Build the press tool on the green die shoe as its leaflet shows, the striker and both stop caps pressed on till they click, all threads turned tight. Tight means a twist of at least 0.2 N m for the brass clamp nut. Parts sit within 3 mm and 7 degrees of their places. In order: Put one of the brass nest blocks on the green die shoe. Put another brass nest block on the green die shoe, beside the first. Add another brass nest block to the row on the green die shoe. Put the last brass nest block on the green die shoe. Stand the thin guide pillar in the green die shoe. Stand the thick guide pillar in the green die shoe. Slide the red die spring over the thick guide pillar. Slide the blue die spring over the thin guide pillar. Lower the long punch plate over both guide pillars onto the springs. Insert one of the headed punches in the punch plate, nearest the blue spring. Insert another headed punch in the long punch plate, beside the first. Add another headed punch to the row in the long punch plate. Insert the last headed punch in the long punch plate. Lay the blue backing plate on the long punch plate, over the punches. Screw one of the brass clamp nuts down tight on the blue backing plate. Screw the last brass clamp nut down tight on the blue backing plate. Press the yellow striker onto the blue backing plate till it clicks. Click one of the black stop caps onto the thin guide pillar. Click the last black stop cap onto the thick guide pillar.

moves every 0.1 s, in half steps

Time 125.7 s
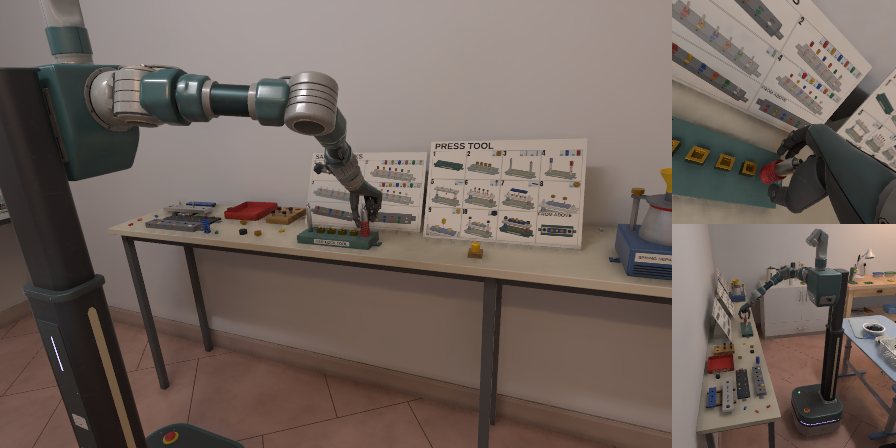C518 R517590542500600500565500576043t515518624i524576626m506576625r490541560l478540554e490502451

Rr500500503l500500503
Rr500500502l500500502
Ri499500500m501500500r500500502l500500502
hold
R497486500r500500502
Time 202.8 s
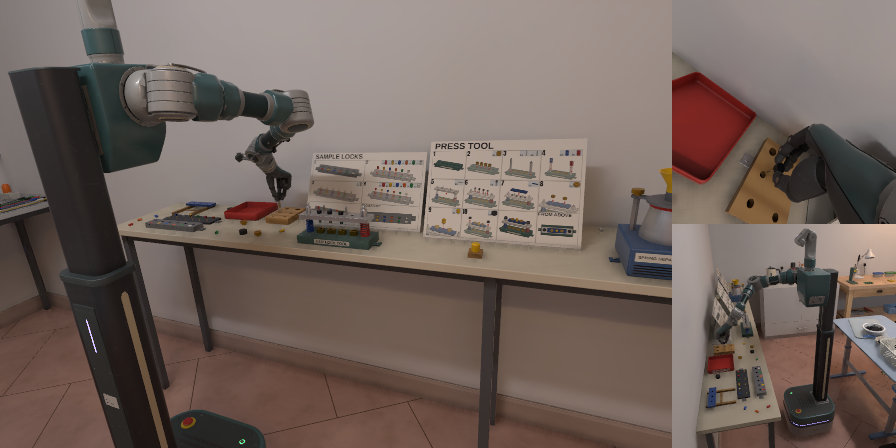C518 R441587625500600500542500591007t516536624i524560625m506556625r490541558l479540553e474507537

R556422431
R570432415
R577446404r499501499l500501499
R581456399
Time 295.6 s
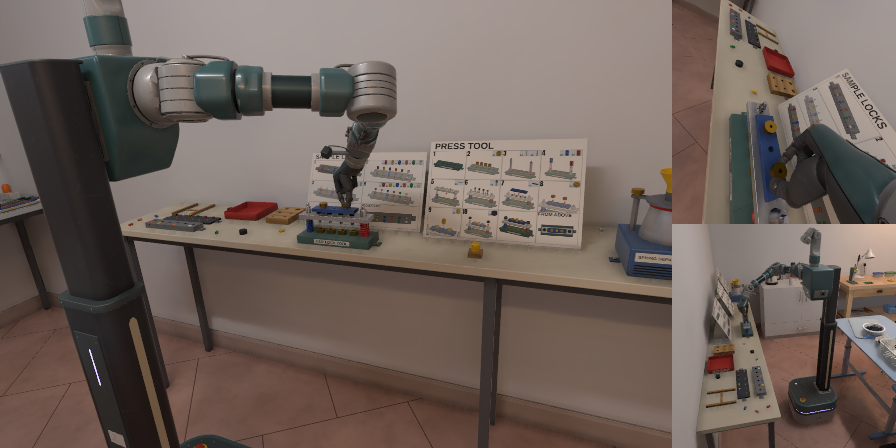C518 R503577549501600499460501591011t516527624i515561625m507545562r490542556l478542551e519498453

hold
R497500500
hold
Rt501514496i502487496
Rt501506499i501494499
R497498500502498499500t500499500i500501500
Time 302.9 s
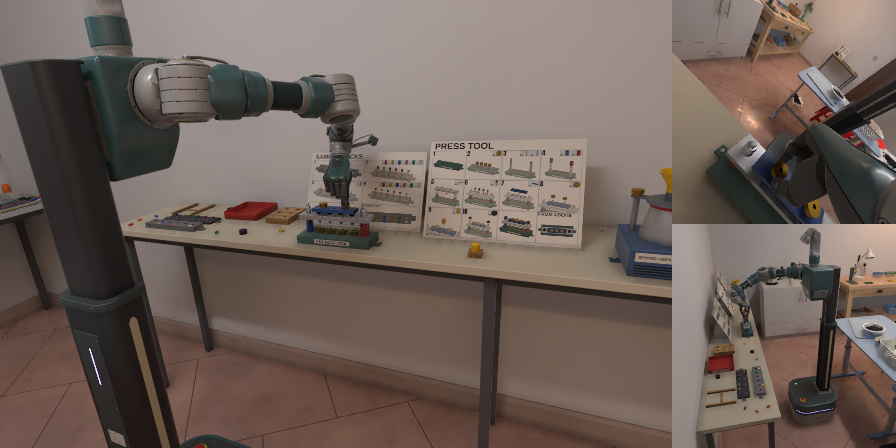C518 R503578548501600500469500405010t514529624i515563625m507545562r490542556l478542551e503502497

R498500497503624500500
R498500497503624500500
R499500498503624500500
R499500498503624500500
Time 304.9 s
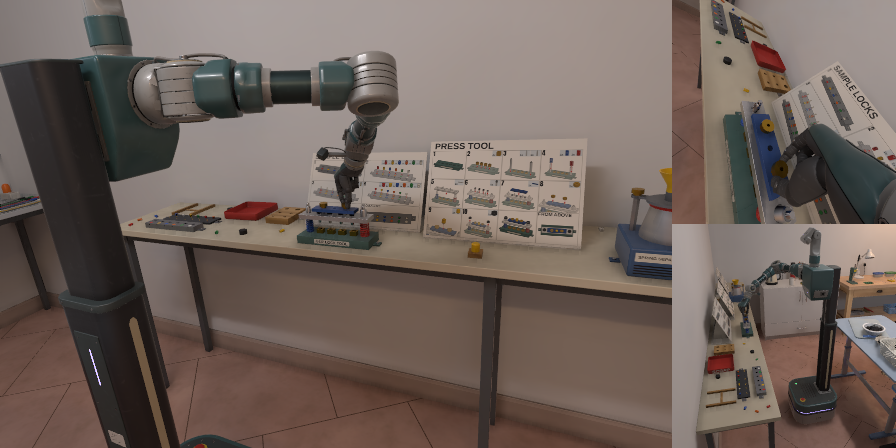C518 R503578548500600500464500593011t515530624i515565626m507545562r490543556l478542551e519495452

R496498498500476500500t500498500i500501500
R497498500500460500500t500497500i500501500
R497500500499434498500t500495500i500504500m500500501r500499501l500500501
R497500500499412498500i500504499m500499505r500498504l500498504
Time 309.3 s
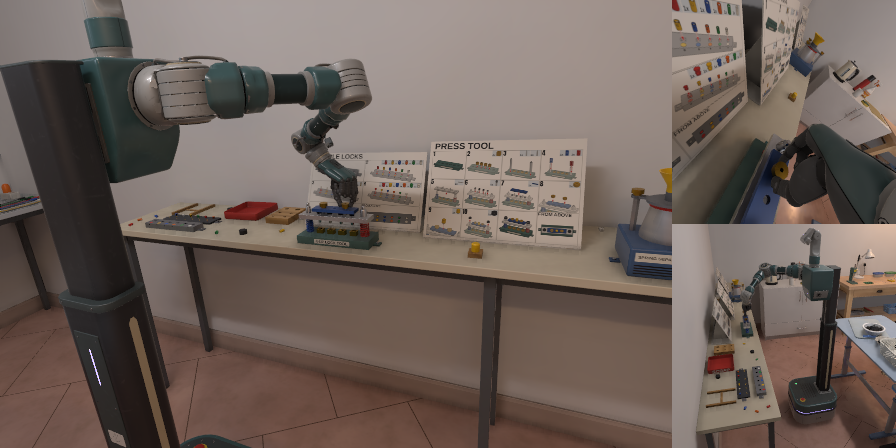C518 R504578548500600501583500445009t515529624i516563625m506544568r491540560l479539554e508496491

R496498498500624500500m500500497r500501497l500501498e468520547
R496498498500624500500
R496498498500624500500m500500497l500501498
R495500496502624499500m500500497r499501499e491524507
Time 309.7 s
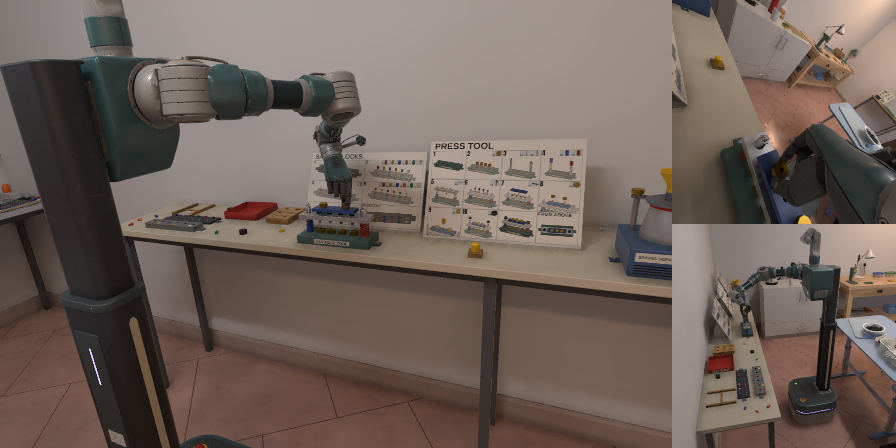C518 R503578548500600500512500401009t515529624i516563625m506544565r491541557l479540552e503501498

R496500498502624499500
R496500498503624500500m500501498r499501499l500501499
R496500498503624500500
R496500498502622499500
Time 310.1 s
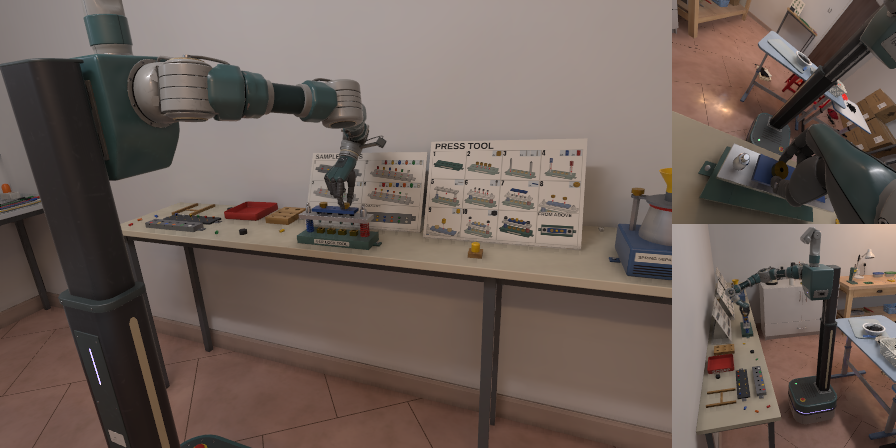C518 R503578548501600500432501427010t516529624i516563625m506545562r490542556l478541551e505505493

R496500498502622499500r500502499
R497500500503624500500
R497500500503626500500
R497500500503624500500
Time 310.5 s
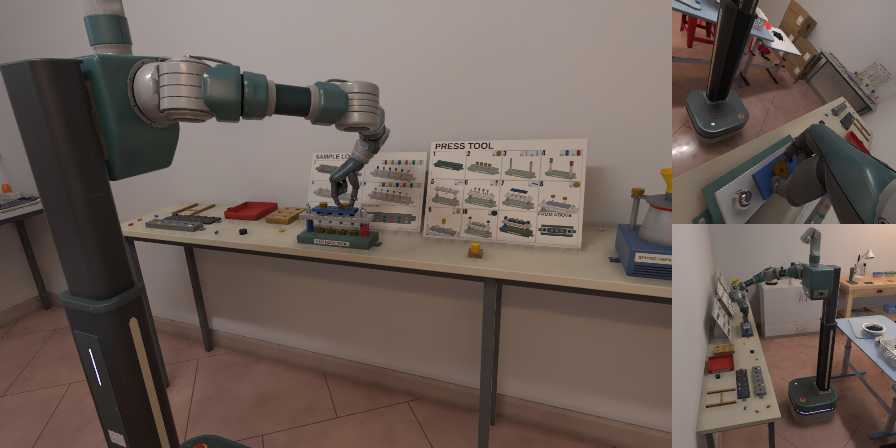C518 R503578548501600500400501504010t515529624i516563625m506545562r490543555l478542551e514506475

R497502500502624499500
R497500500502620499500
R497500500504600499500
R497500500504580499500e509466453
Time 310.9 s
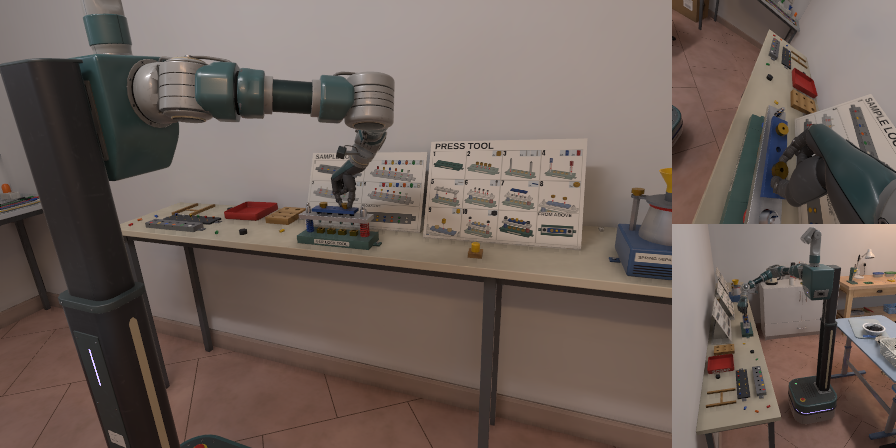C518 R503578548500600500434500575010t515529624i516563625m506545562r490543555l478542551e518503455

R500500500502572499500e506452472
R499500498502556499500
R497500500
R498500497500508500500
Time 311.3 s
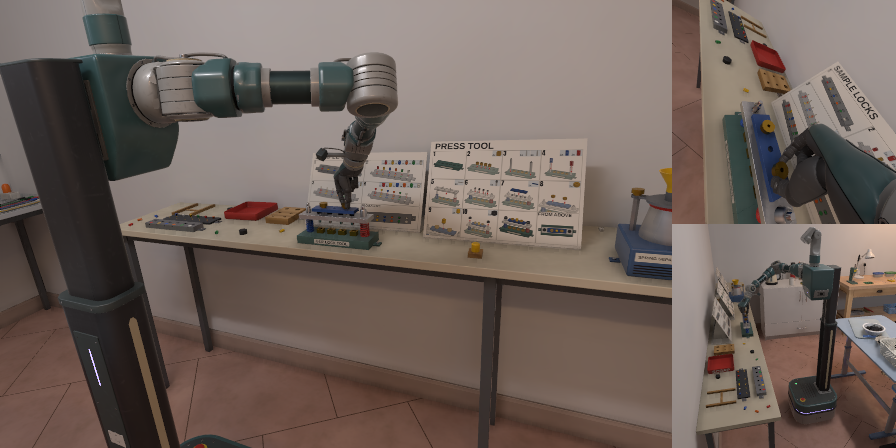C518 R503578548501600501466500594010t515529624i516563625m506545562r490543555l478542551e519496452

hold
R497500500
Rt501512497i502488497
Rt500504499i500496499
R497500500500498500500t500499500i500501500
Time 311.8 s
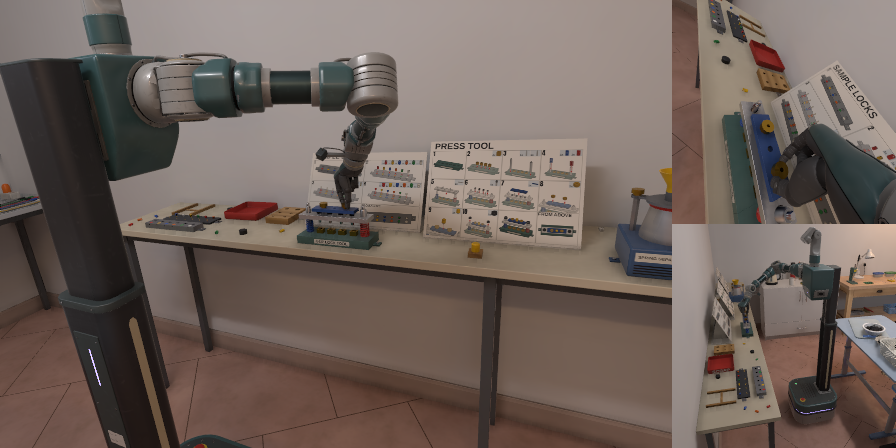C518 R503578548500600500466500594010t516529624i516563626m506545562r490543555l478542551e519496452

R497500500500494500500t500499500i500501500
R497500500500488500500t500498500i500502500
R497498500500474500500t500498500i500502500
R496498498500460500500t500495500i500506500m500500502r500499501l500499501
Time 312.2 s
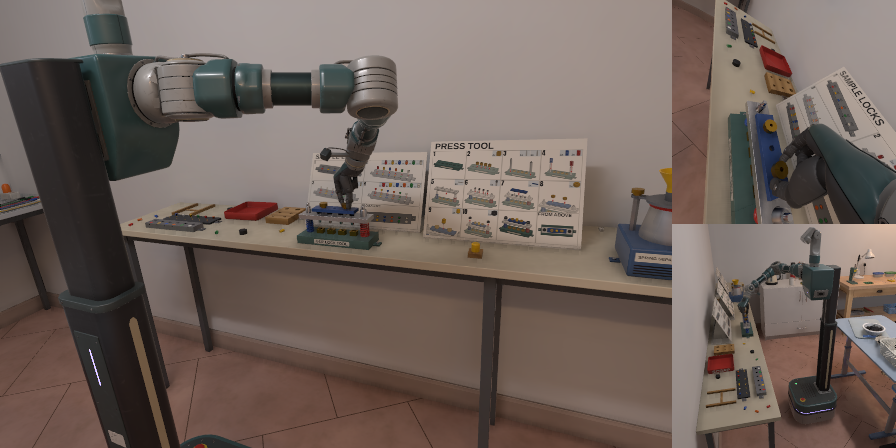C518 R503578548500600500454500589014t515526624i516566626m506545562r490543555l478542551e519497452

R496498498499434498500t500496500m500499506r500499502
R496500498499412498500m500498507r500499505l500499504
R496498501498396501500m500499507r500497505l501499504
R497498500498386501500m500500506r500498507l501499506
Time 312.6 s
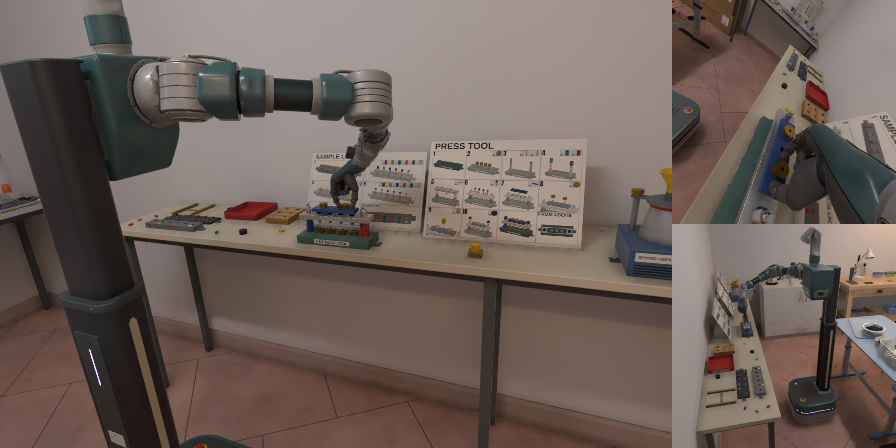C518 R503578548500600500411500546019t515523624i516571626m506543570r490540561l478540555e517502462

R496498498498380501500m500500502
R496498498498376501500i499500500m500500502r500501503l500499504
R496498498497376500500m500500502r500500502l500500502
R496496498499376498500
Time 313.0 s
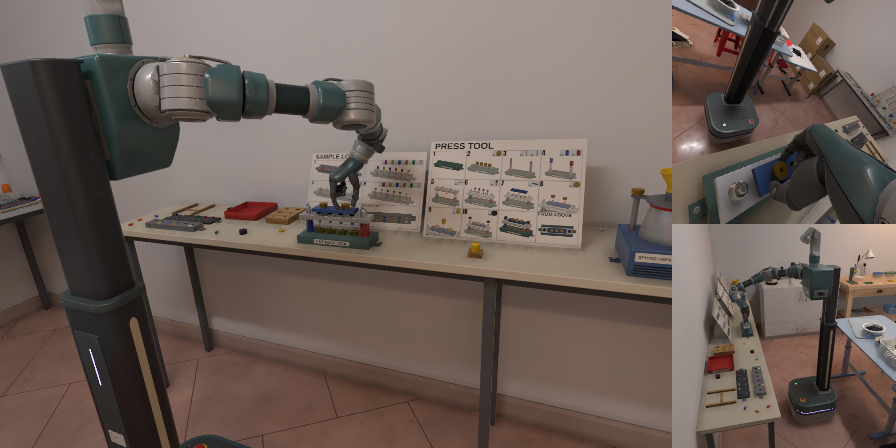C518 R503578548499600501407500464020t515522624i515571626m506543573r490540565l478539559e511505483

R498496497498378497500
R500496497498378497500
R502498499498378497500
R502498499498376497500e478476537
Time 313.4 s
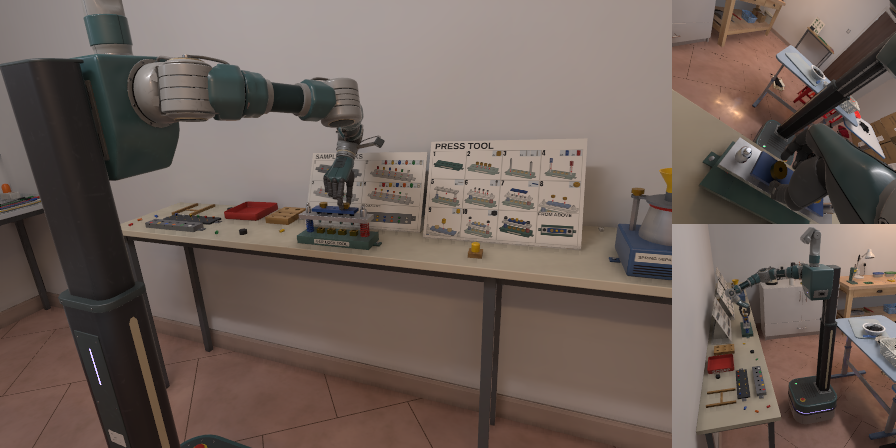C518 R503578548499600501465500406020t515522624i515571626m506543574r490540566l478539559e503504496

R500498500499376496500
R502496499499376496500
R500496500499378498500
R500498500499378498500
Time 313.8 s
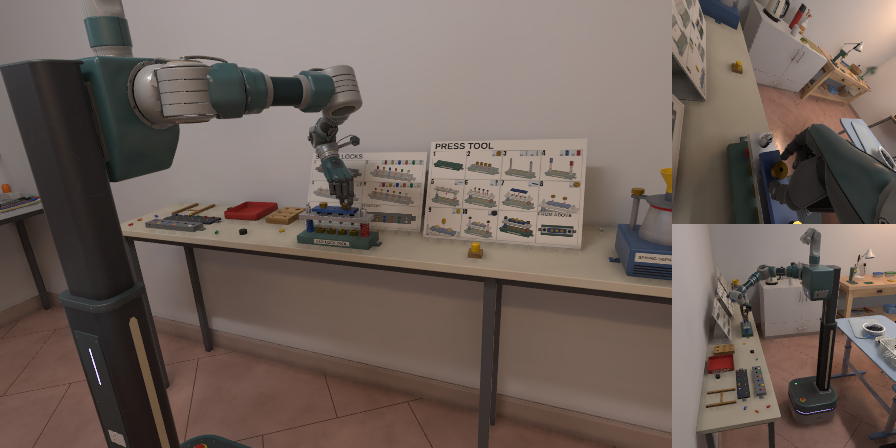C518 R503578548500600500548500412020t515522624i515571626m506543574r490540566l478539559e503498497

R497500500499378498500
R497498500499378498500
R497498500499378498500
R497498500500378500500
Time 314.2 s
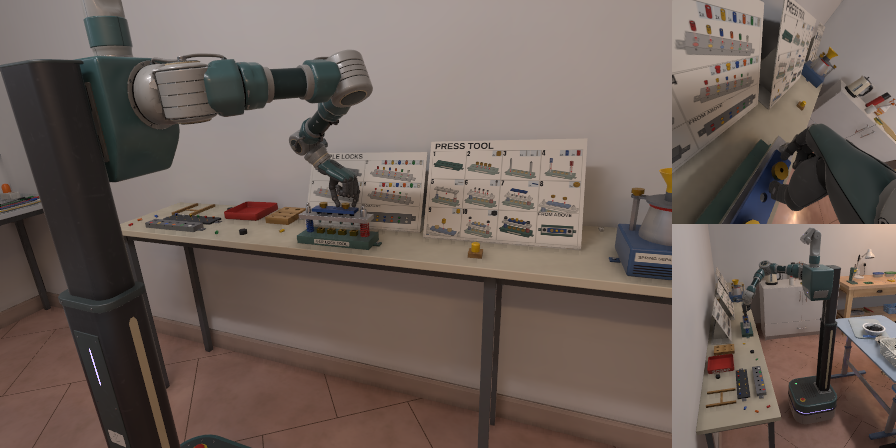C518 R504578548501600500598499479020t515522624i515571626m506543574r490540566l478539559e509491489

R497500500498380501500
R497500500498380501500e537492405
R497498500500408500500e530504415
R498498497502454499500
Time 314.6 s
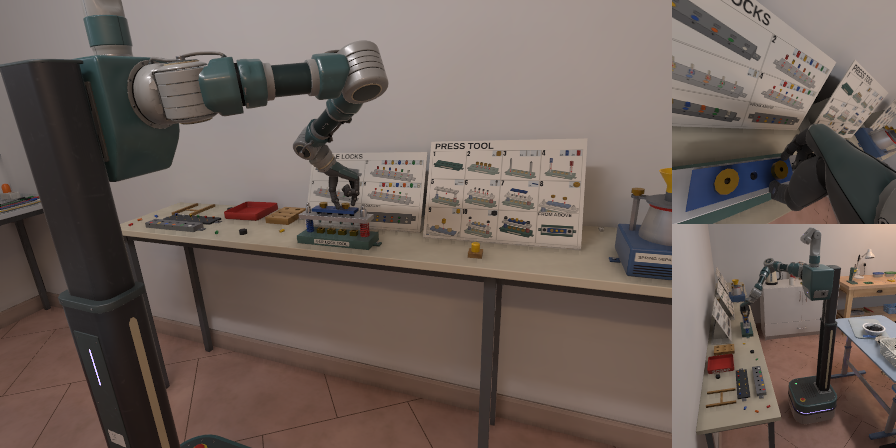C518 R504578548500600500587500548020t515522624i515571626m506543574r490540566l478539559e515489473

R497498500502488499500
hold
R498498501
R499498498501506502500t500503500i500495500
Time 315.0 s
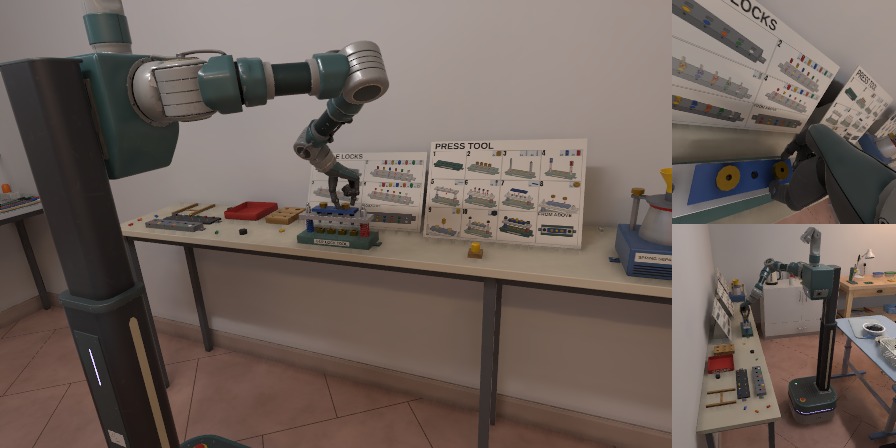C518 R503578548501600500587500550020t515522624i515571626m506543574r490540566l478539559e516489471

R499498498501520502500t500505500i500493500
R499498498500532500500
R496498501502524499500t500504500i501493499
Rt500504500i501493500
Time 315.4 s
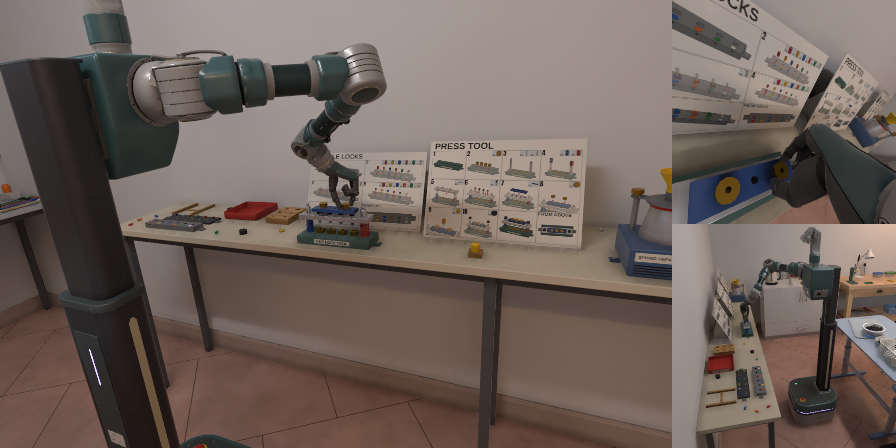C518 R503578548500600501593499536012t515527624i515564626m506543574r490540566l478539559e515490474

R498500497500504500500t500499500i500498500
R499498498499506498500t500505499i500493498m500500499
R497500500499516498500t501511497i502487495m500500497r500500497l501500497
R496500498500528500500t501516495i502484494
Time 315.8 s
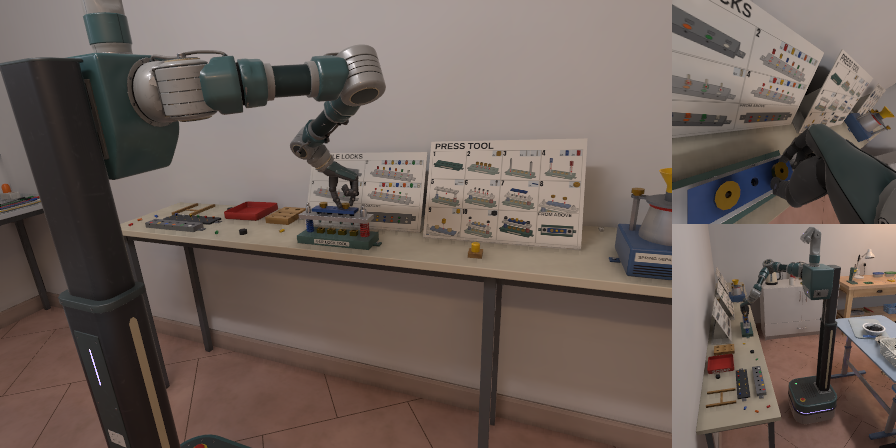C518 R504578548501600500595499531010t515528624i515563625m506543573r490540565l479539559e514490476

R496498498500548500500m500500497r500500497
R496498498500570500500t502516496m500500497r500500497l501500498
R497498500500596500500i503484495m500500497l500500498
R497498500502614499500m500500497r500500497l500500498
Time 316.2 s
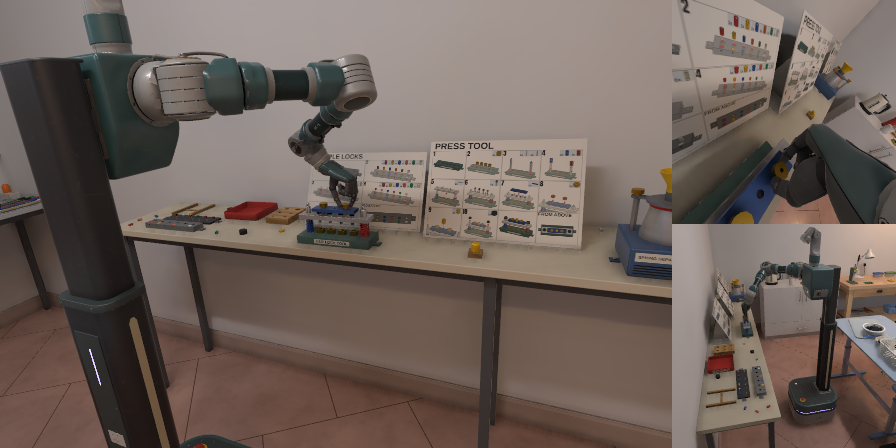C518 R504578548500600500597500475009t515529624i516563625m506543569r490540561l479540555e511494485

R496498498502622499500m500500497r500500497l500500498
R496498498500624500500e468530550
R498500497501624502500t503514496m500500497r500501498l500501498e470514546
R496498498500624500500
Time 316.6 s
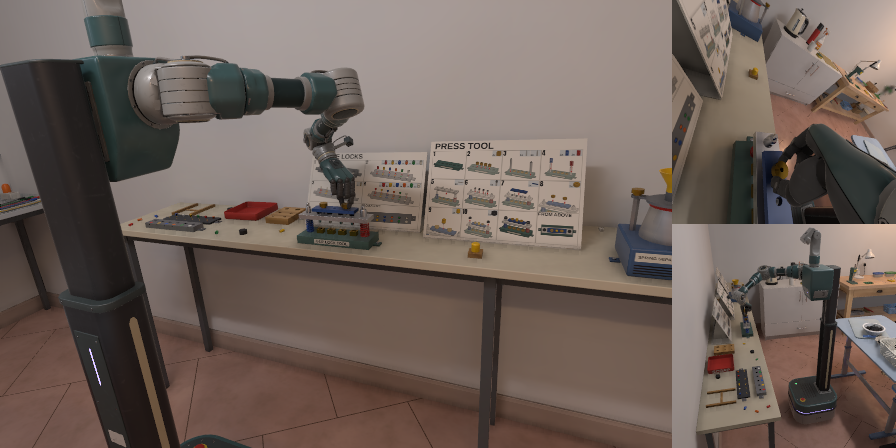C518 R503578548500600500544500410009t515529624i516563626m506543565r490540558l479540553e505499495

R496498498502626499500
R496500498502626499500m500501498r500501499l500501499
R496500498503624500500
R496500498503624500500e512518480
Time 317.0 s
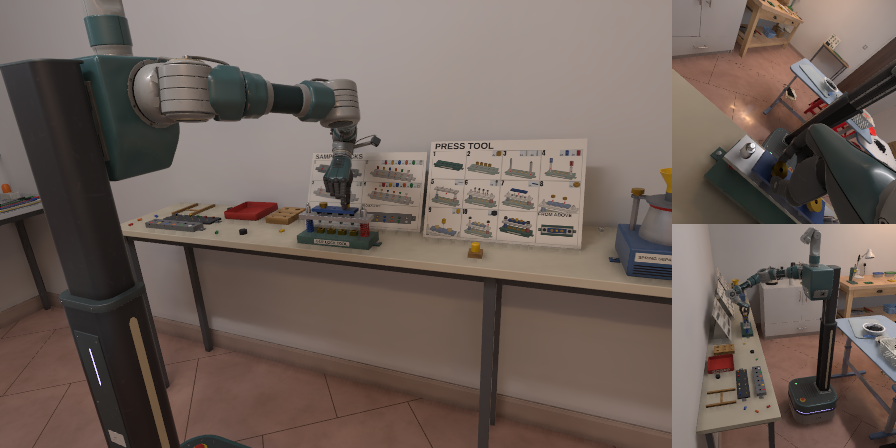C518 R503578548501600500460500408010t516529624i516563626m506544563r490541557l478541552e503504497

R496500498503624500500m500501499r499501499l500501499
R497500500502624499500
R497502500502624499500
R497502500503624500500
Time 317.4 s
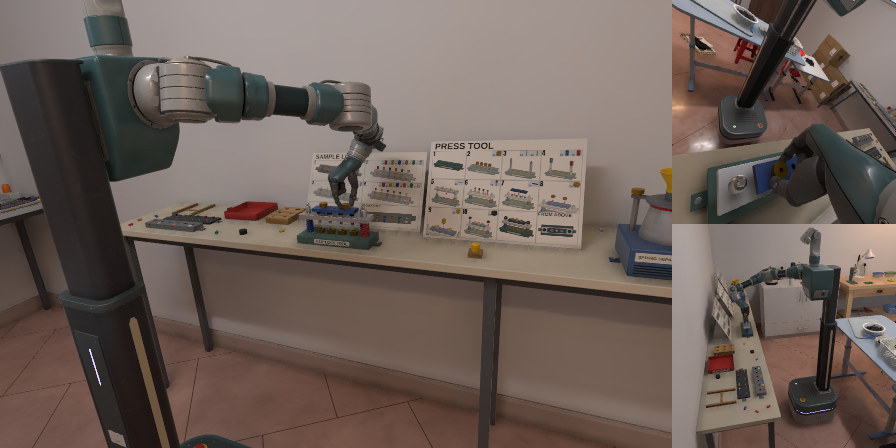C518 R503578548501600500408501461010t516529624i516562626m506545562r490542556l478542551e509506486

R499500498503624500500
R499502498503624500500
R499502498502626499500
R499502498503620498500
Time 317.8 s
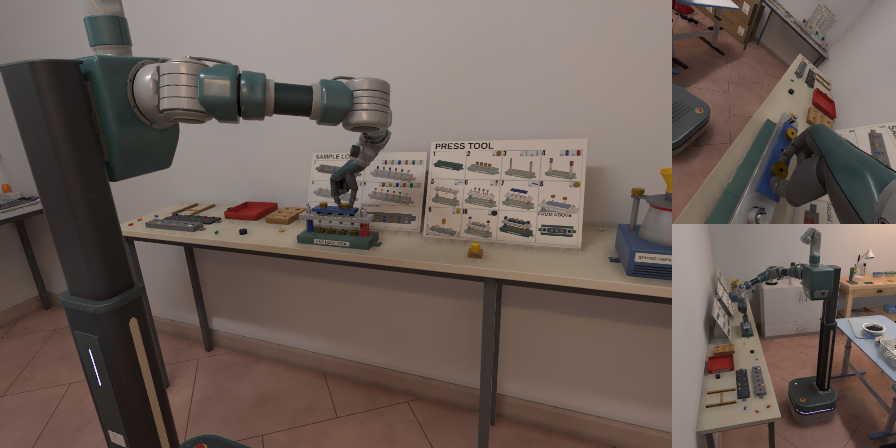C518 R503578548500600499411501545010t516529624i516562626m506545562r490542556l478542551e517505464

R499500498503600498500
R499500498504580499500e509466453
R499502498502570499500e506456475
R498500497502556499500
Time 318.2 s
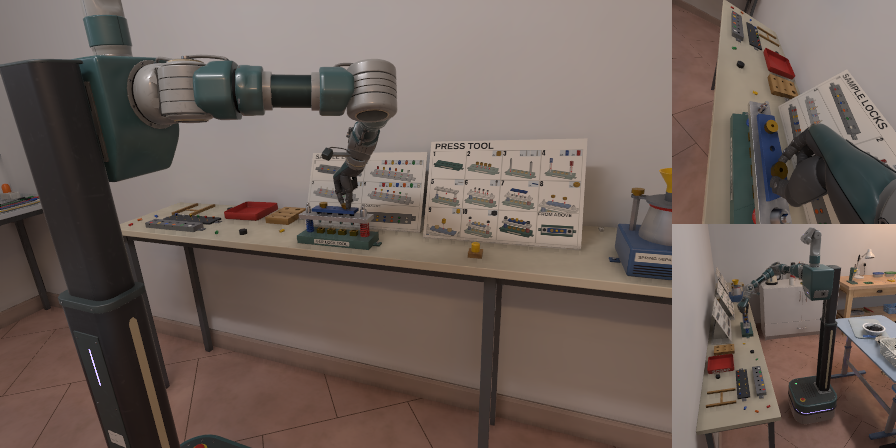C518 R503578549500600500459500591010t516529624i516562626m506545562r490542556l478542551e519498453

R496500498502530499500
hold
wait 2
Rt501509498i501491498r500501500
R498500497500498500500t500501500i500499500r500501500
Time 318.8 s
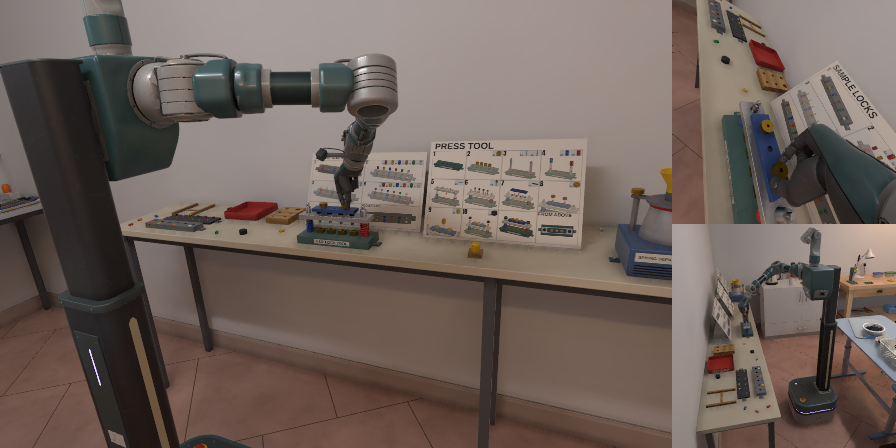C518 R503578548500600500466500594010t516529624i516562626m506545562r490542556l478542551e519496452

R498500497500494500500t500499500i500501500r500499500
R497500500500488500500t500498500i500501500r500499500
R497500500500474500500t500498500i500501500
R496500498499458498500t500497500i500502500
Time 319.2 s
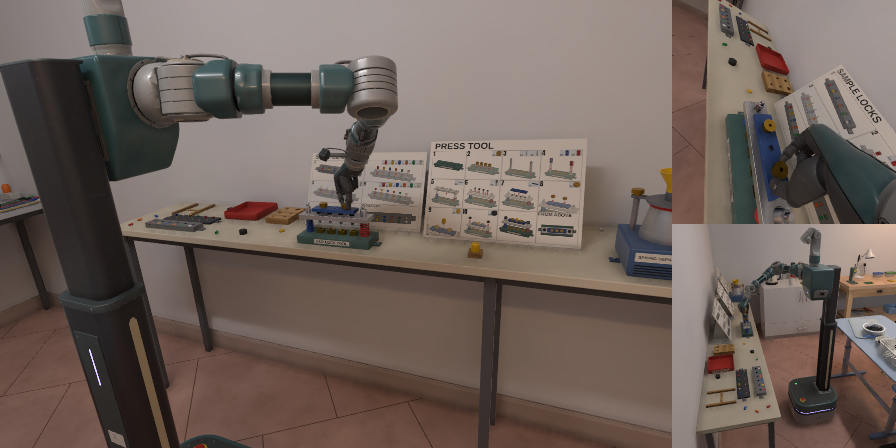C518 R503578548500600501461500592013t516527624i516565626m506545562r490541556l478542551e519498452

R496500498497434500500t500495500i500507499m500499504r500499502l500499501
R496500498497412500500t499497500i499507499m500499506r500499506l501498505
R496498501498394501500r500499505l500498503
R496498501500384500500i499501500m500500506l501498505
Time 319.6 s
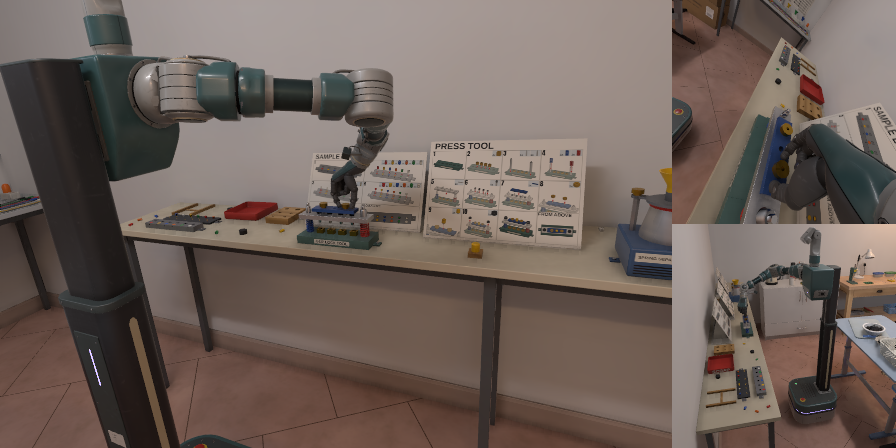C518 R503578548501600500416501554020t515523624i515572625m506544568r490540561l478540554e517502462

R494498499498378501500m500500505r500500502l501499504
R496498498498378501500m500499505r500500502
R497496500497378500500i500499500m500500502r500500502
R499496498499378498500m500500502r500500502l500500502
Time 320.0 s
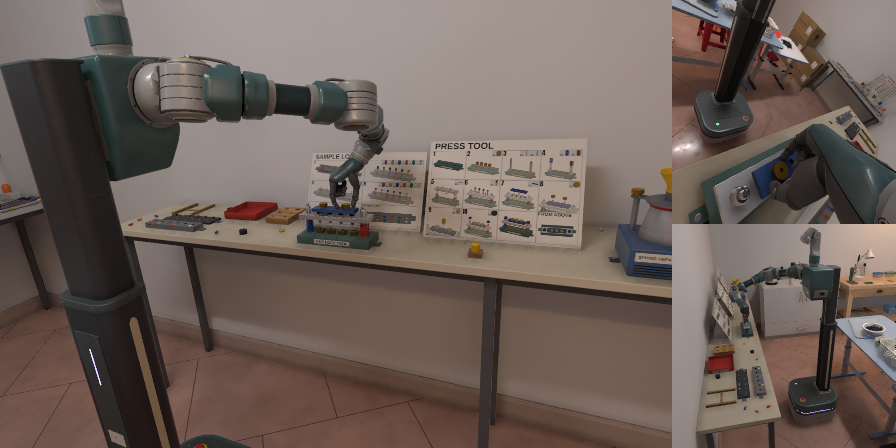C518 R503578548500600501404500474020t515523624i515572625m507543573r490540563l479539558e511506483

R498496497498378497500r500500502
R500496497498378497500r500500502
R500498497498378497500
R500498500498378497500e477474538
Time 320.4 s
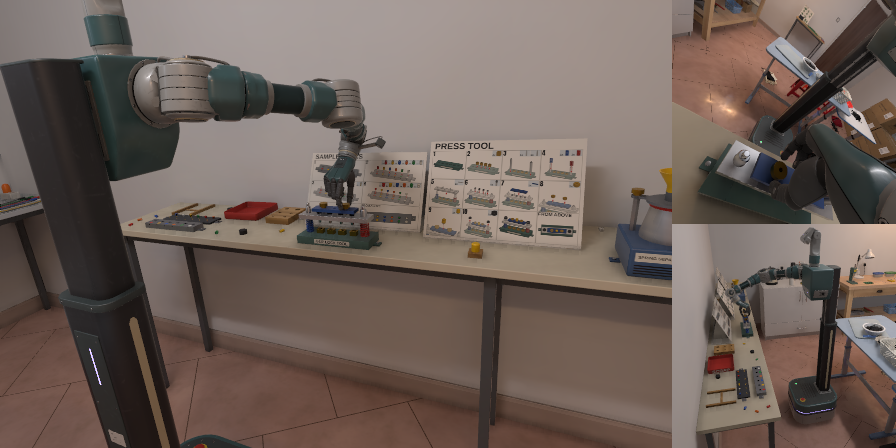C518 R503578548499600501456500410020t515523624i515571625m507544574r490540566l479539560e503504496

R500498500498378497500
R500496500499380498500
R500498500499380498500
R500498500499380498500
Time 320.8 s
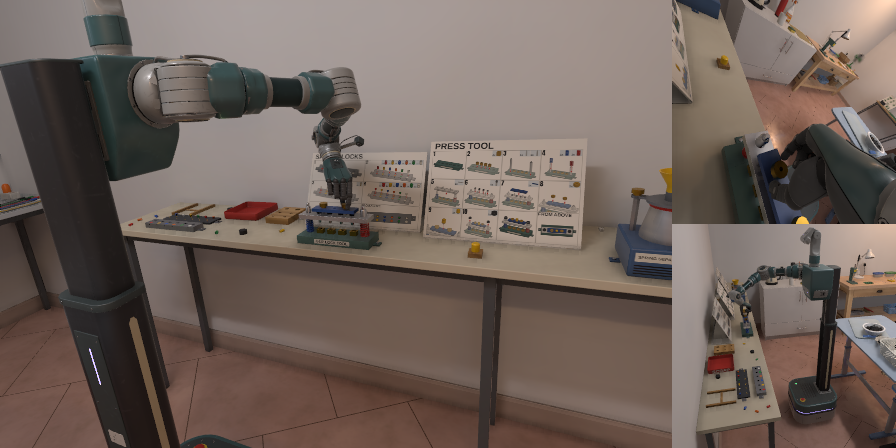C518 R503578548500600500527500404020t515523624i515571625m507544574r490540566l479539560e503498498

R500498500499380498500
R497498500500380500500
R497498500500380500500
R497498500500380500500
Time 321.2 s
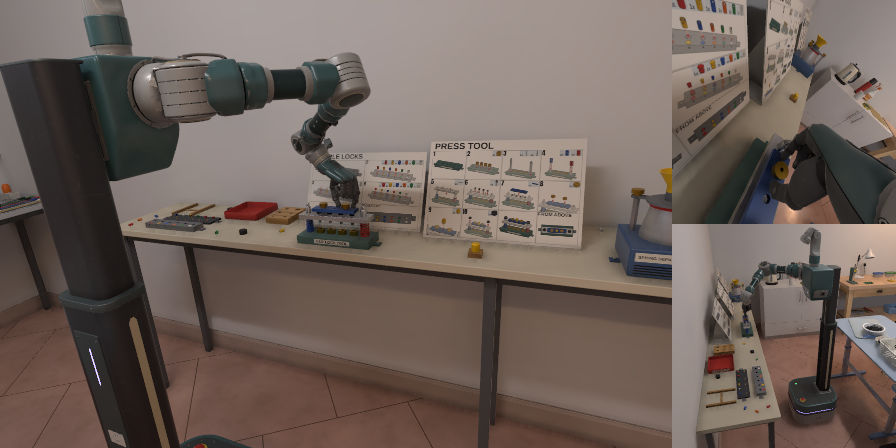C518 R504578548500600500594500466020t515523624i515571625m507544574r490540566l479539560e508491490

R497498500500380500500
R496498498500380500500e537488408
R496498498500380500500e536504393
R497500500500380500500e531518387
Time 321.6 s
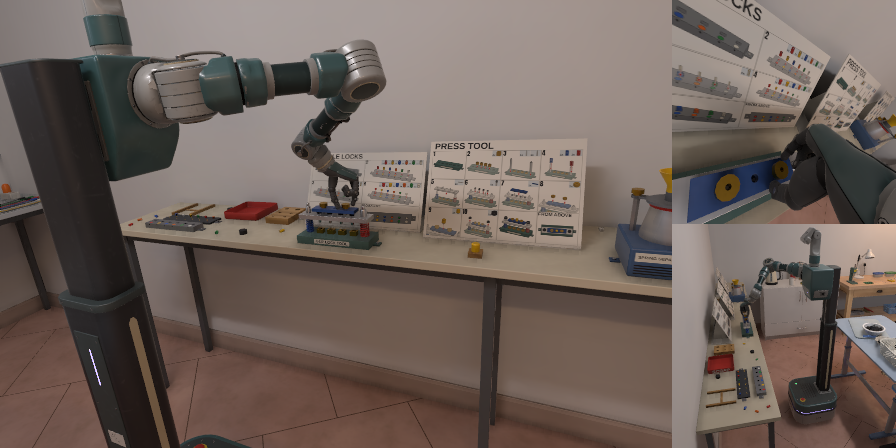C518 R503578548500600500588500547020t515523624i515571625m507544574r490540566l479539560e516489472

R500500500500382500500
R499500498500388500500
R500498500501414502500
R501496502503454500500
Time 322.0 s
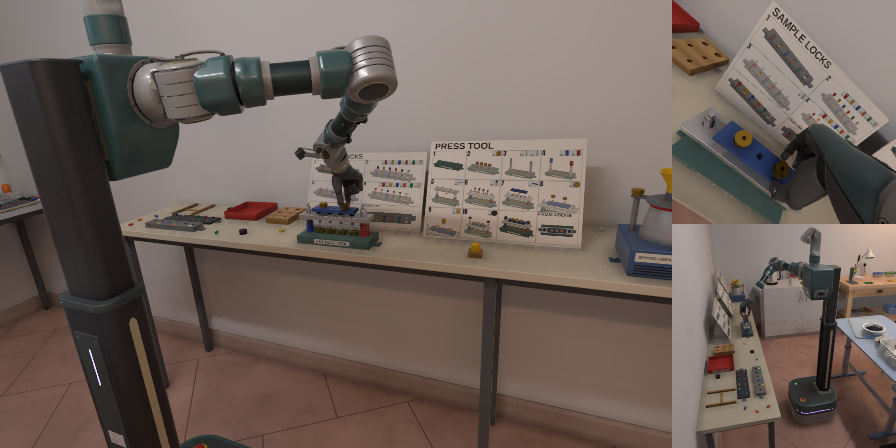C518 R503578548501600499532500595020t515523624i515571625m507544574r490540566l479539560e519488457

hold
hold
hold
R498500497500518500500t500505500i500495500e502524493
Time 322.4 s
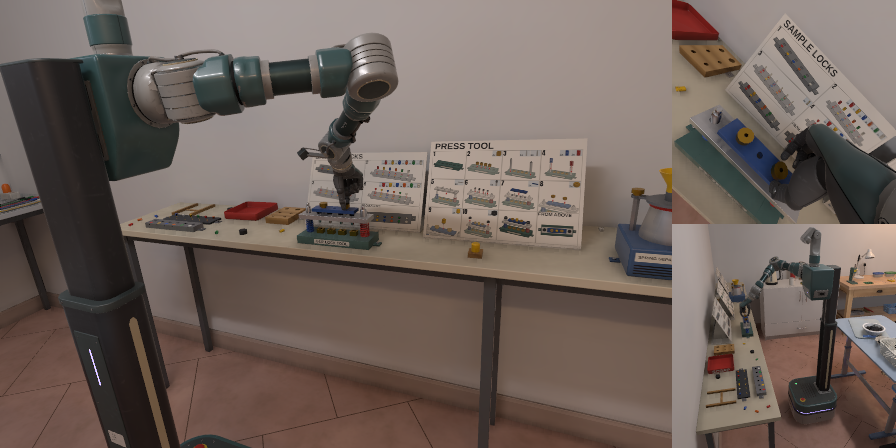C518 R503578548501600500526499597020t515523624i515571625m507544574r490540566l479539560e519488456

R498500497500532500500
R498500497500528500500t500505500i500495500
Rt500505500i500495500
R497498500500504500500t500504500i500495500
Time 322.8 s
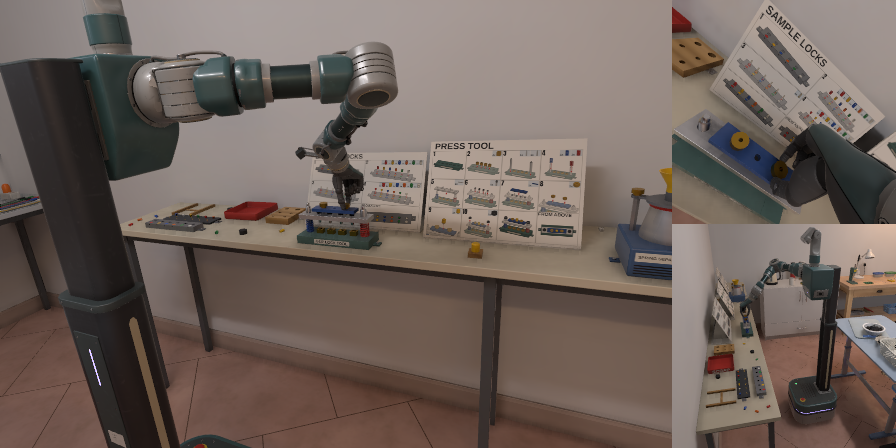C518 R504578548501600500541500591012t515528625i515566625m507544574r490540566l479539560e519491456

R497498500500506500500t500499500i500495500
R497498500500514500500t500504499i500496499
R497500500500526500500t501511497i501491497m500500497r500500498l500500498
R498500497500546500500t502517495i503486495r500500497l501500497
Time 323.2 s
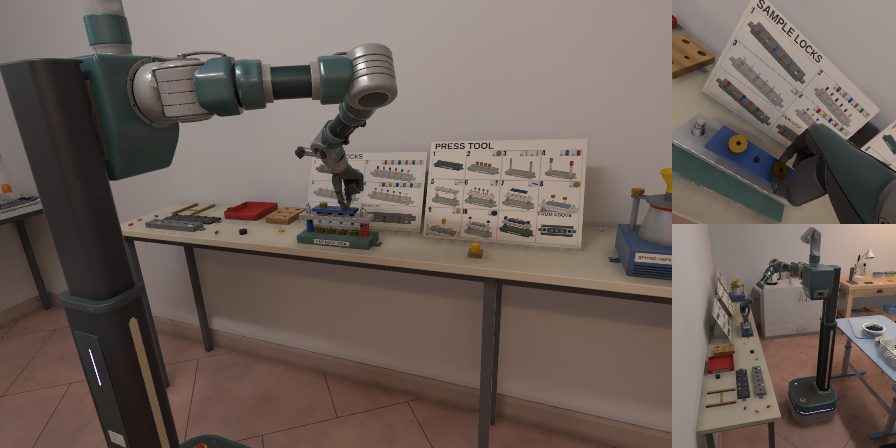C518 R504578548500600500549500587011t514528625i515564625m507544574r490540565l479539560e519492457

R498498497502566499500t502517495i502486495m500500497
R497498500502590499500t502517495i502485495m500500497r500500497l501501497
R497498500502606499500m500500497r500500497e480516589
R499498498500616500500m500500497l500500498
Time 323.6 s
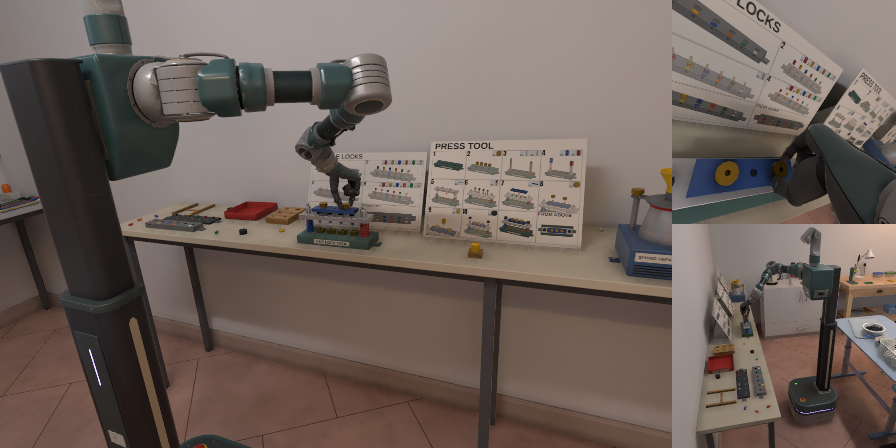C518 R504578548500600501589500546009t514530624i515563625m507544570r490540561l479540556e517496469

R499498498500618500500t503516495m500500497r500500497l500500498e468514596
R499498498500618500500
R499498498499618498500m500500497r500501497l500501498
R499498498500618500500e465526565
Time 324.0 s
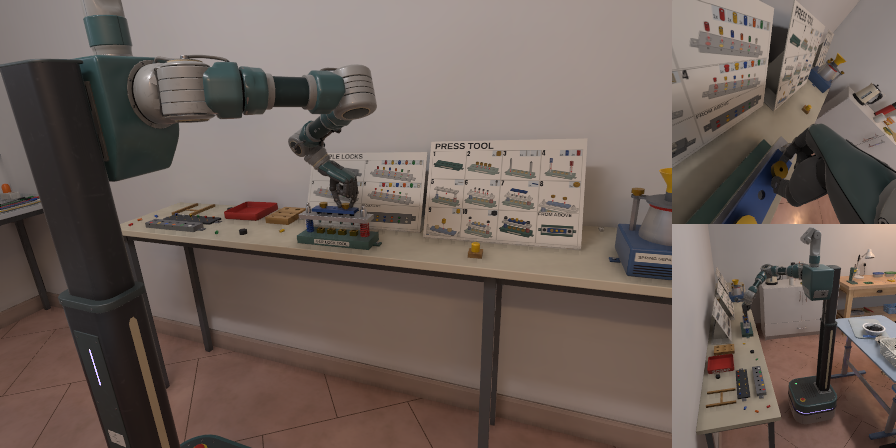C518 R503578548500600501597500477009t514529624i515563625m507544567r490540559l479540554e510500486

R499498498500618500500m500500497l500501498e466506560
R498498497500618500500e466488560
R499498498500618500500m500501498r500501499e470492549
R499498498500618500500
